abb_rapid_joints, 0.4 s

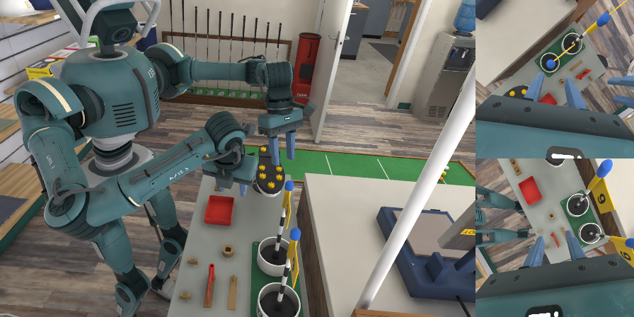R joints 78 29 -57 87 94 -102 136, 490 -87 366, -8 36 -93, 98 21 0, 42. L joints 94 21 -74 81 -98 94 -147, 557 56 399, 26 -13 -96, -44 -90 0, 42. Torso joints 469. Base. Camera 750 -584 836, -37 74 -56, 87 49 6
T_ROB_R: MoveAbsJ [77.8,28.9,-56.7,87.4,93.7,-101.6,136.0], vmax, fine, tool0;
T_ROB_R: g_MoveTo 41.9;
T_ROB_L: MoveAbsJ [94.4,21.0,-74.3,80.9,-98.1,93.6,-147.2], vmax, fine, tool0;
T_ROB_L: g_MoveTo 41.8;
Set_torso [469.5];
Set_base [0.0,0.0,0.0];

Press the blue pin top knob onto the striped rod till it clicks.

T_ROB_L: MoveAbsJ [94.3,26.0,-73.0,94.7,-95.9,96.1,-138.5], vmax, fine, tool0;
